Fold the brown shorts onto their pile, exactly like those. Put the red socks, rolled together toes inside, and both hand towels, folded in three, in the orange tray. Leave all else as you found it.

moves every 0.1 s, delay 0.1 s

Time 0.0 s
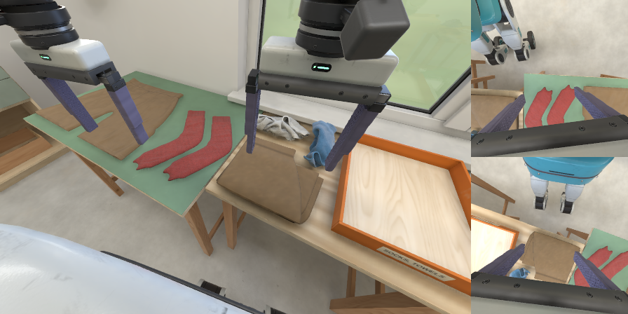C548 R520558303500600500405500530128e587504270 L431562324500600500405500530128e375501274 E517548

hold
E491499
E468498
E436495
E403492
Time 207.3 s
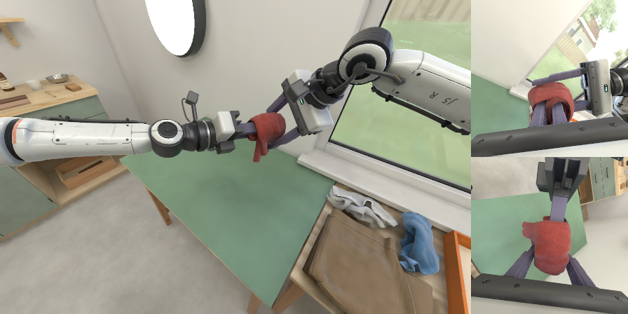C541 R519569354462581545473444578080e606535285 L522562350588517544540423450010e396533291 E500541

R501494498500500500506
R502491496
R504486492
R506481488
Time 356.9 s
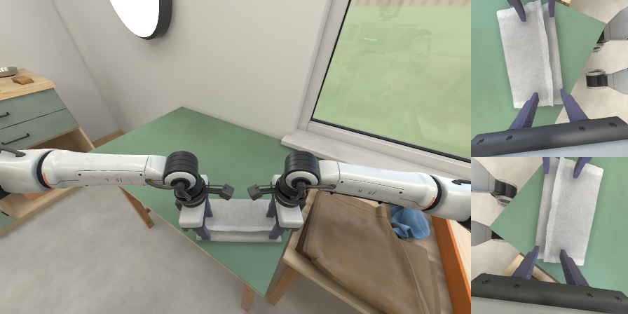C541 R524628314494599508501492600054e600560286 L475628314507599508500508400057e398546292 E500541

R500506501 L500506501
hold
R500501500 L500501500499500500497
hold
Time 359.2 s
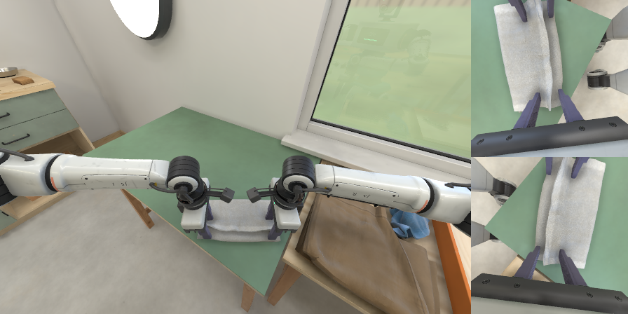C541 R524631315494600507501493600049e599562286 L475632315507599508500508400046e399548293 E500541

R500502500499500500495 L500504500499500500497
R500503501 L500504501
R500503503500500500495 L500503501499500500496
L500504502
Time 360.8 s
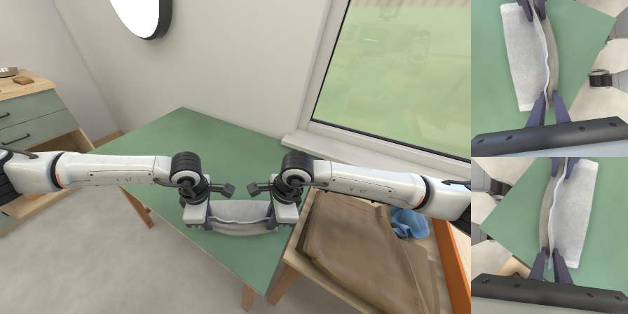C541 R524631319493599507501493600015e598561287 L476631319507599507499507400016e400548294 E500541

R501504503500500499492 L499504503500499500492
R501504503500500499493 L499504503500499501492
R502504503500500499494 L498504503500500501494
R502504505500500500494 L498504504500501500494
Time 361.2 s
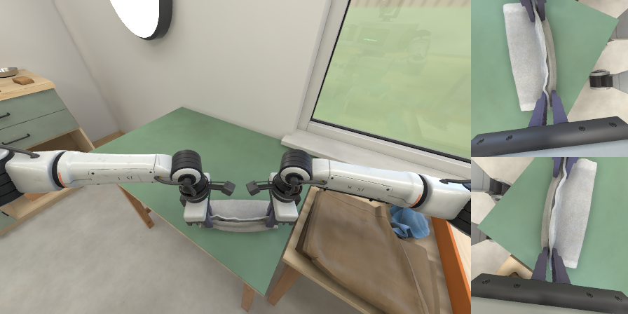C541 R524631320493600507500493600011e598561287 L476631320507599507500507400011e400548294 E500541

R501503504500500500494 L498504504500500500494
hold
hold
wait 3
R501498502 L498498503
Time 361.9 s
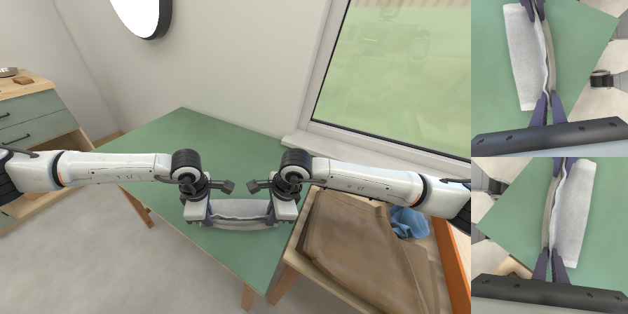C541 R524631321493599507500493600011e598561287 L476631320508599507500507400011e400548294 E500541

R502492503 L498492504
R502485504501500499500 L498485505501500501500
R501478504 L499477505502500501500
R500471505502500500500 L499470506502500501500
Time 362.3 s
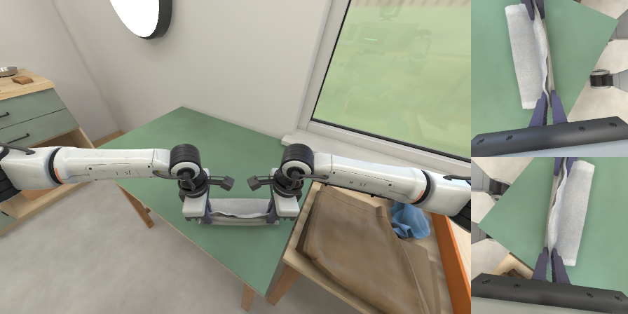C541 R524626322493599508500492600011e598558288 L475626322507599508500508400011e400545293 E500541

R500467506502500500500 L499467506502500501500
R501465507503500500500 L499465507503501500500
R501466507503500500500 L499465508503501500500
R501466507502500500500 L499465508503500500500
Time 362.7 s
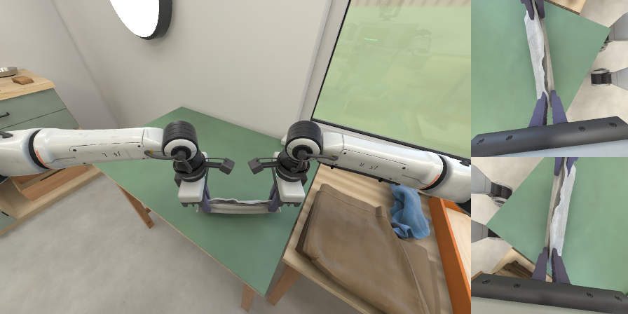C541 R524611324493599512500488599011e598552289 L475611325507599512499512401011e399538293 E500541

R500466508502500500500 L500466508503500500500
R500466508503500500500 L500466508502500500500
R500465508503500500500 L500465508502500500500
R500465509503500500500 L500465508503500500500
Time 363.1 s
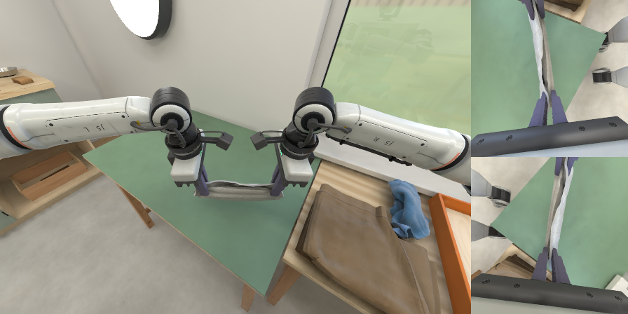C541 R524598327492599515500485599011e598546290 L475598328507599515500515401011e399533293 E500541

R500466509503500500500 L500467508503500500500e502481498
R500470508503500500500 L500471507503500500500
R500475507 L501475506
R500481505502500500500 L500481506502500500500
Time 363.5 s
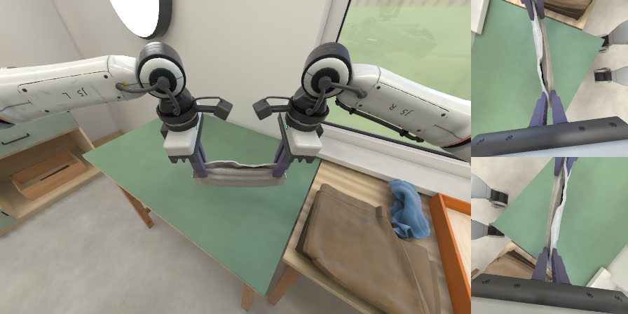C541 R524582331492598518500482598011e596538292 L475582331508598519499519402011e400524292 E500541

R500487504 L500487504
R500493502 L500493502
L500498501501500500500
hold
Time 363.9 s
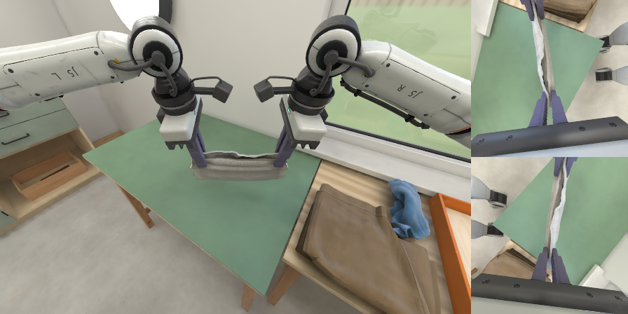C541 R524577332492598519500481598011e595536292 L475577332508598520499520402011e401522292 E500541

hold
L500500500
hold
hold
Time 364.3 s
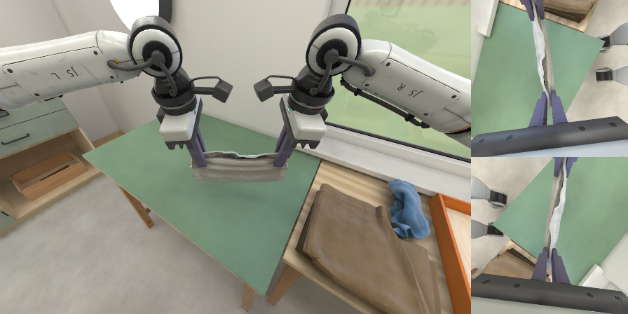C541 R524577332492598519500481598011e595536292 L475577332508598520499520402011e400522292 E500541

hold
hold
hold
hold
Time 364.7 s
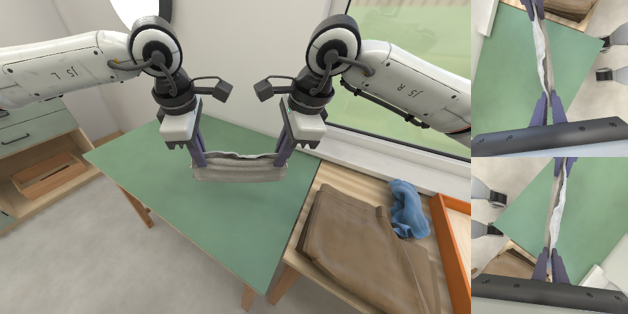C541 R524577332492598519500481598011e595536292 L475577332508598520499520402011e400522292 E500541

hold
hold
hold
hold
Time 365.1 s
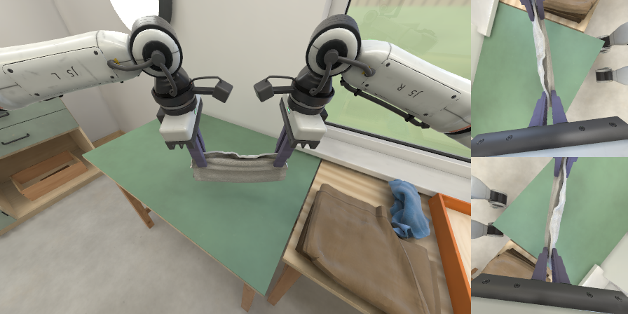C541 R524577332492598519500481598011e595536292 L475577332508598520499520402011e401522292 E500541

hold
hold
hold
hold
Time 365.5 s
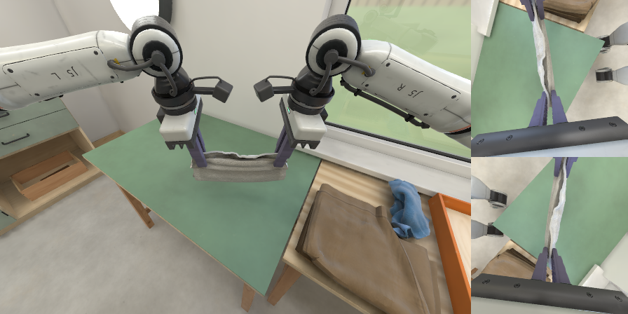C541 R524577332492598519500481598011e595536292 L475577332508598520499520402011e401522292 E500541

hold
hold
hold
hold
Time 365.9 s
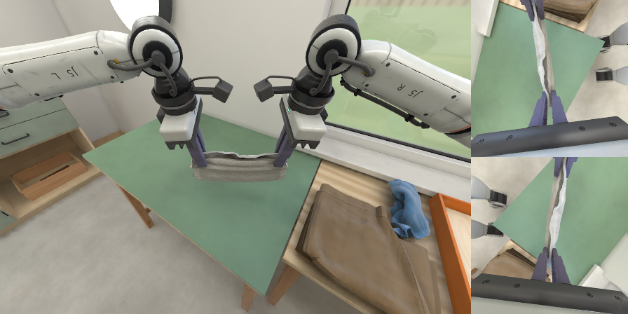C541 R524577332492598519500481598011e595536292 L475577332508598520499520402011e401522292 E500541

hold
hold
hold
hold
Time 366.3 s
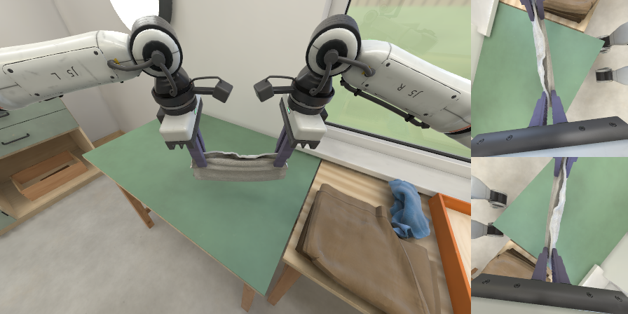C541 R524577332492598519500481598011e595536292 L475577332508598520499520402011e400522292 E500541

hold
B500500497
B500500492
B500500487
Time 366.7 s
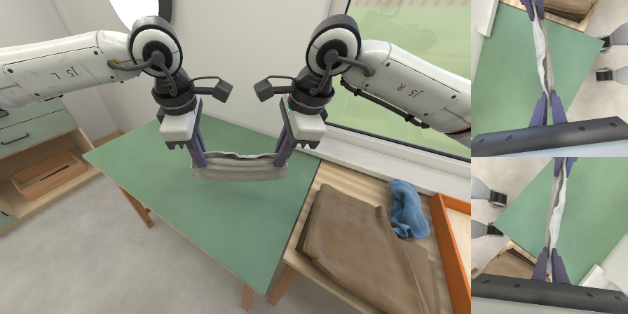C541 R524577332492598519500481598011e595536292 L475577332508598520499520402011e401522292 E500541

B500500481
B500500475
R501500500501501500500 L501500500 B500500469
B500500464
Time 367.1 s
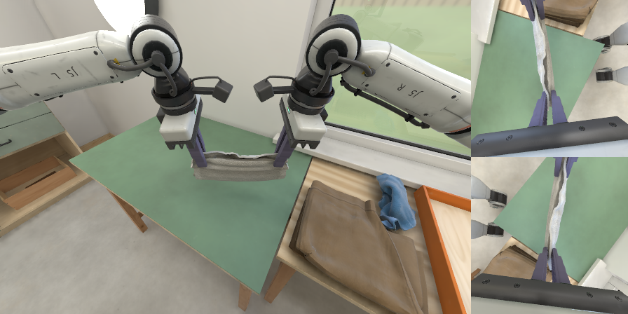C541 R524577332492598519500481598011e595536292 L475577332508598520500520402011e401522292 E500541

R501500500 B500500459
B500500454
B500500449
R501500500 B500500444
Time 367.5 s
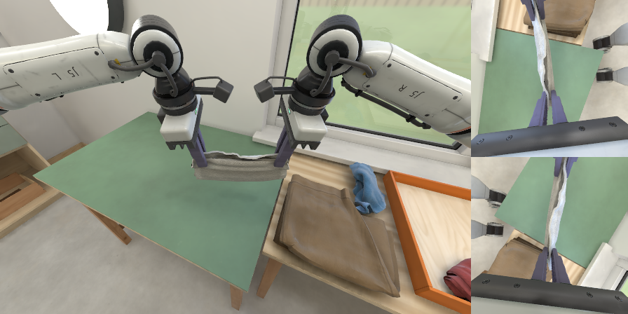C541 R524577332492598520500480598011e597536290 L475577333508598520500520402010e402522294 E500541

L501500500 B500500440
R501500500500501500500 L501500500500501500500 B500500436
B500500433
B500500429
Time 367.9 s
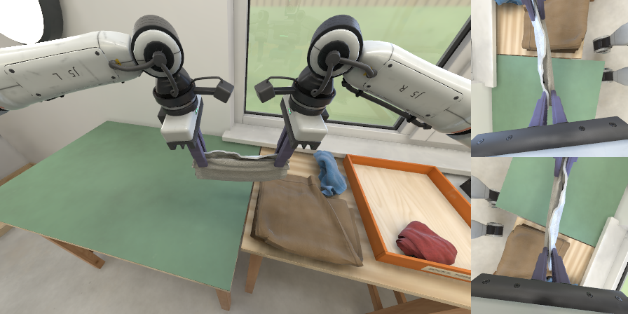C541 R524577332492598520500480598010e598536289 L476577333508598520500520402010e403522295 E500541

B500500426
B500500424
B500500422
B500500420
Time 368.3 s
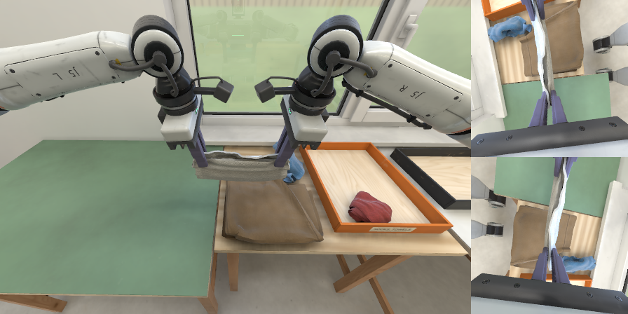C541 R524577332492598520500480598010e595536292 L476577333508598520500520402010e401522292 E500541

B500500418
B500500417
B500500416
L500499500 B500500416
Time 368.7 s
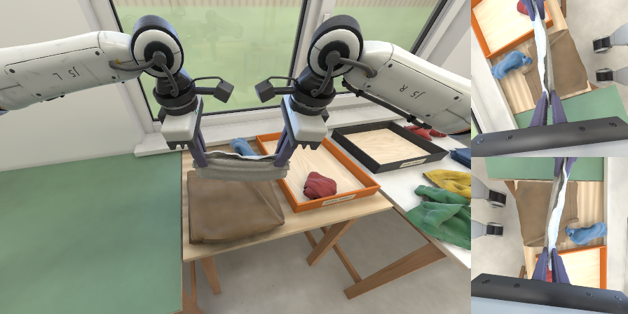C541 R524577332492598520500480598010e598536289 L476577333508598520500520402010e404522295 E500541

B500500417
B500500418
B500500418
B500500419
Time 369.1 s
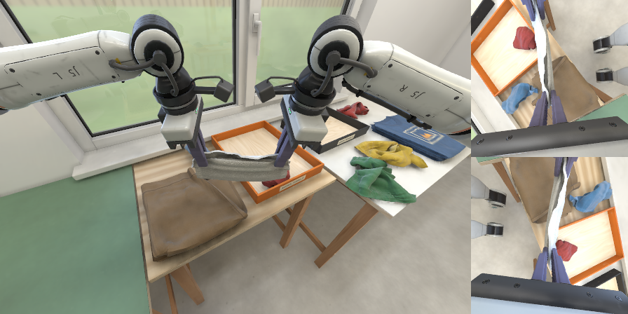C541 R524577332492598520500480598010e595536292 L476577333508598520500520402010e401522292 E500541

B500500421
B500500424
B500500427
B500500430
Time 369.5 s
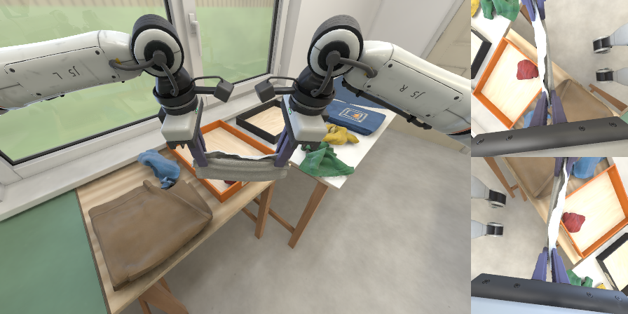C541 R524577332492598520500480598010e595536292 L476577333508598520500520402010e401522292 E500541

B500500432
B500500436
B500500440
B500500444
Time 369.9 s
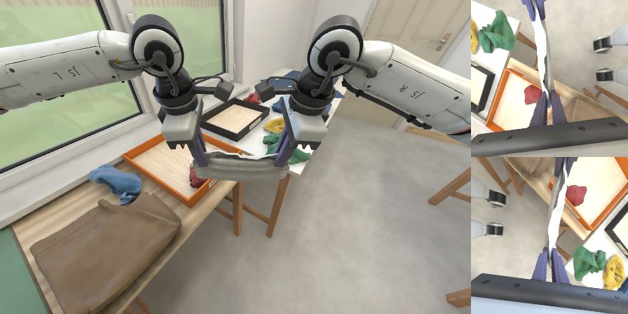C541 R524577332492598520500480598010e595536292 L476577333508598520500520402010e401522292 E500541

B500500449
B500500454
R499500500 L499500500 B500500459
B500500464
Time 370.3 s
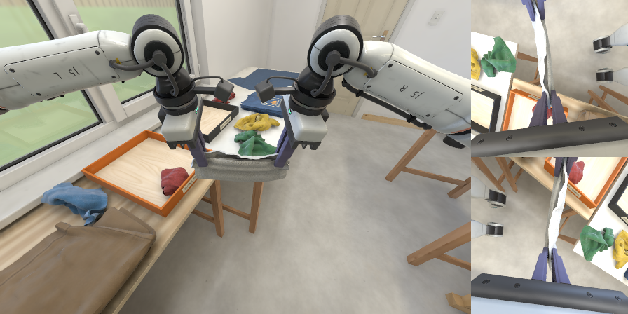C541 R524577332492598520500480598010e595536292 L476577333508598520500520402010e401522292 E500541

B500500469
B500500474
L499500499 B500500480
B500500486
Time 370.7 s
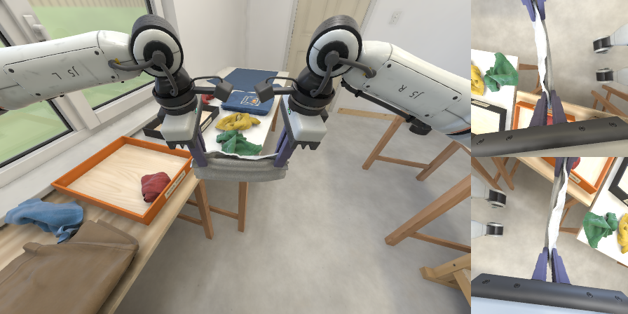C541 R524577332492598520500480598010e595536292 L475577333508598520500520402010e401522292 E500541

R499500500 L499500500 B500500492
B501500498
B506500500
B515500500
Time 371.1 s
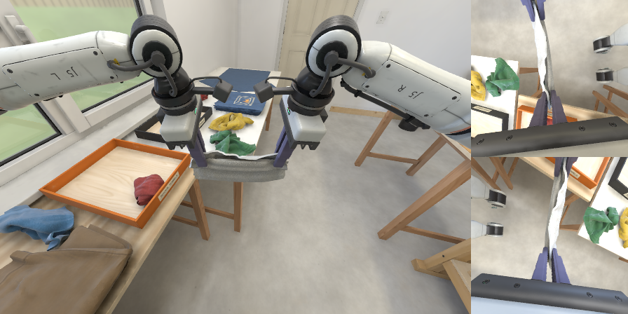C541 R524577332492598520500480598010e595536292 L475577333508598520500520402010e400522292 E500541

B525500500
B535500500
B543500500
B550500500
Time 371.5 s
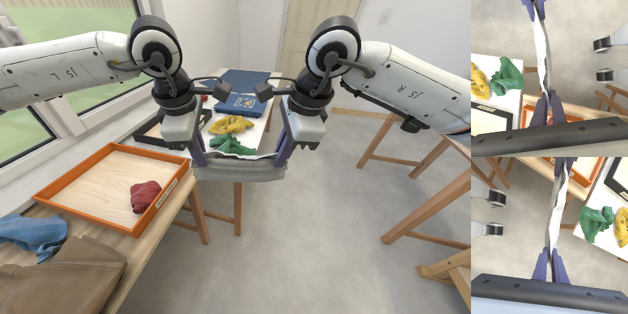C541 R524577332492598520500480598010e595536295 L475577333508598520500521402010e400523295 E500541

B555500499
B560500499
B564500500
B566500500
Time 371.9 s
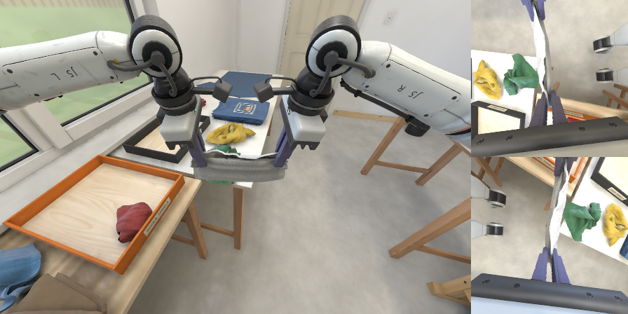C541 R524577332492598520500480598010e595536293 L475577333508598520500520402010e400522292 E500541

B567500500
B567500499
B565500499
B562500500
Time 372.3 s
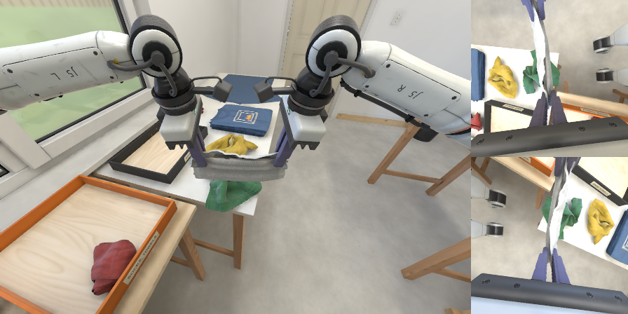C541 R524577332492598520500480598010e595536292 L475577333508598520500520402010e400522292 E500541

B558500500
B552500500
B545500500
B537500500
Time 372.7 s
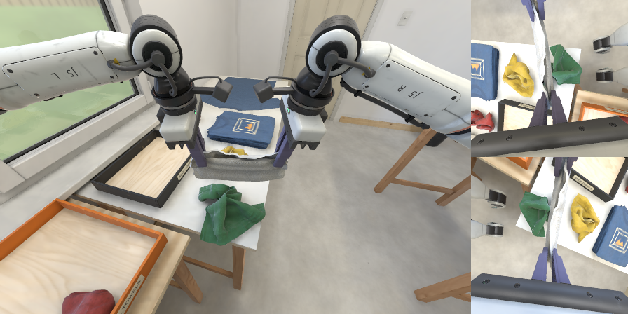C541 R524577332492598520500480598010e595536292 L475577332508598520500520402010e400522292 E500541

B528500500
B519500500
B510500500
B503500501
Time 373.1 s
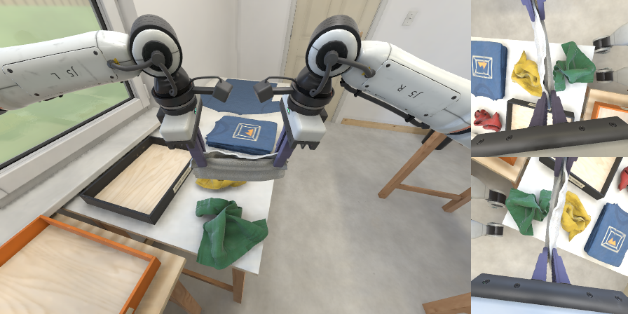C541 R524577332492598520500480598010e595536292 L475577332508598520500520402010e400522292 E500541

B500500507
B499500515
B500500524
L499500500 B501500532
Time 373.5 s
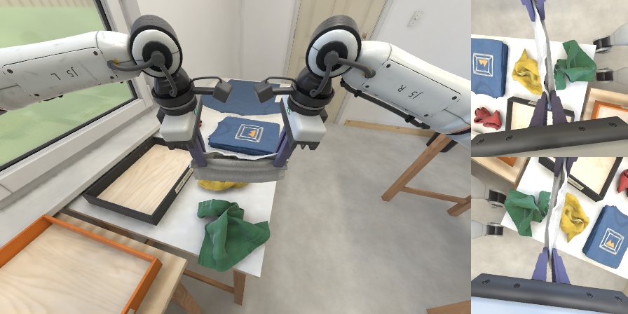C541 R524577332492598520500480598010e594536293 L475577333508598520500520402010e399522291 E500541

B501500539
R499500501 L499500500 B500500546
R499499500 B500500552
R499499500500499500500 B500500558
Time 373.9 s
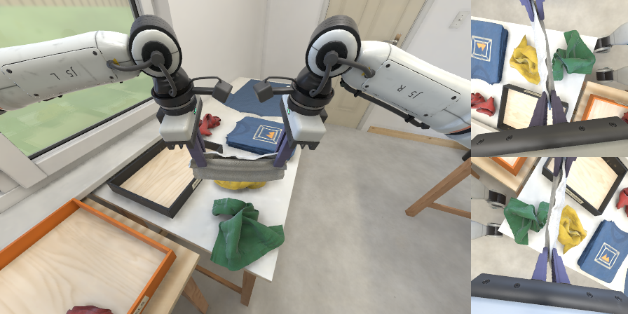C541 R524577333492598520501480598010e595536292 L475577333508598520499520402010e400522292 E500541

L499500500500499500500 B500500564
B500500569
B500500573
B500500576
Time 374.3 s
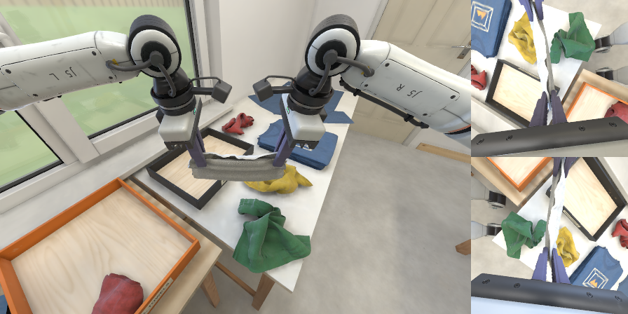C541 R524577333492598520501480598010e595536292 L475577332508598520499520402010e400523292 E500541

L499500500500498500500 B500500578
B500500579
B500500580
B500500581
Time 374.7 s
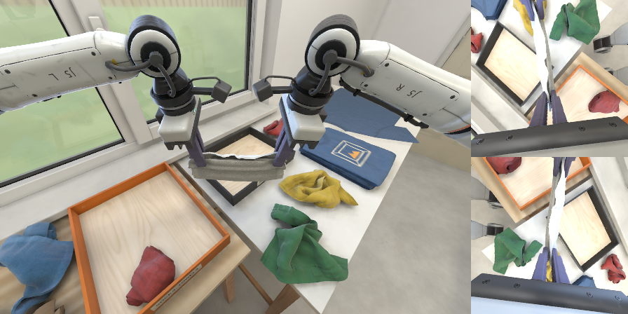C541 R524577333492598520501480598010e592536296 L475577333508598521500521402010e397523289 E500541

B500500580
B500500578
B500500576
B500500573
